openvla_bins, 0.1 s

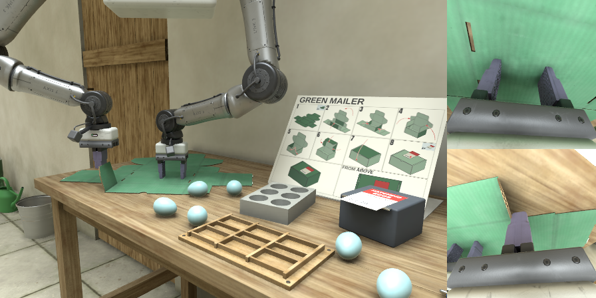R -358 42 978, 0 98 18, -100 -2 9, 0. L -164 81 1086, 0 98 18, -100 -2 9, 58. Base. Camera 291, 0 -98 -18

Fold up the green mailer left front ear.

138 131 128 128 128 128 0 128 128 128 128 128 128 156 128 128 128
